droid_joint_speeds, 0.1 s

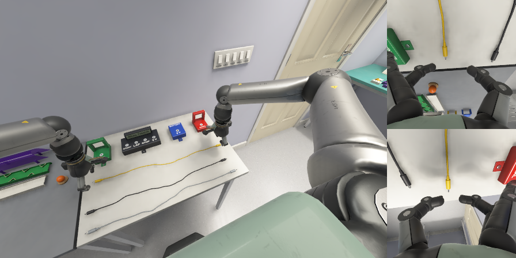R joints 95 53 -115 100 -70 -10 136, 531 -361 860, 10 -13 -99, 99 1 10, 26, tips 0 -23 129, 23 102 130, 0 21 131, -23 96 135. L joints 100 34 -125 90 -69 4 136, 556 286 864, -2 16 -99, -99 15 4, 60, tips 0 40 137, 23 -103 129, 0 -38 138, -23 -103 129. Torso joints 752. Base. Camera 129 -32 1479, 63 -27 -73, -39 -92 0

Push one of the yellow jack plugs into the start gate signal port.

[0.00, 0.00, 0.00, 0.01, 0.00, 0.00, 0.00, 0.79, 0.000, 0.000, 0.000, 0.000, 0.000, 0.000, 0.000, 0.000, 0.000, 0.000, 0.000, 0.000, -0.25, -0.12, 0.04, -0.12, 0.07, -0.11, 0.31, 0.53, 0.000, 0.000, 0.000, 0.000, 0.000, 0.000, 0.000, 0.000, 0.000, 0.000, 0.000, 0.000, 0.000, 0.000, 0.000, 0.00]
